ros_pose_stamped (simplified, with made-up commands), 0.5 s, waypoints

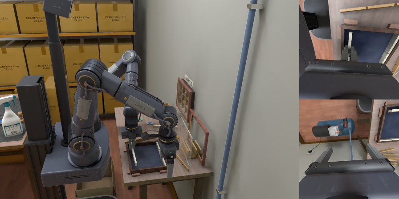R 399 -380 202, 0 0 -100, 0 100 0, 110. L 301 -28 48, 0 -2 -100, 100 0 0, 6. Base. Camera 179 -1153 876, 17 89 -43, 98 -18 1
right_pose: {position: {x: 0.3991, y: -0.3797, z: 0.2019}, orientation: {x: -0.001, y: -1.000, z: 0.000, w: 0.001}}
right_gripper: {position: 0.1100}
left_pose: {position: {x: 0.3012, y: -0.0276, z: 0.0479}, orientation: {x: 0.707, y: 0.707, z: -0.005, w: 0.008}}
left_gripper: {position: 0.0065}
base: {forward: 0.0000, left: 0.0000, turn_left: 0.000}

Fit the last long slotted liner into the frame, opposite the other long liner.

right_pose: {position: {x: 0.3992, y: -0.3796, z: 0.2019}, orientation: {x: -0.001, y: -1.000, z: 0.000, w: 0.001}}
left_pose: {position: {x: 0.3012, y: -0.0246, z: 0.0467}, orientation: {x: 0.707, y: 0.707, z: 0.021, w: -0.020}}
left_gripper: {position: 0.0005}
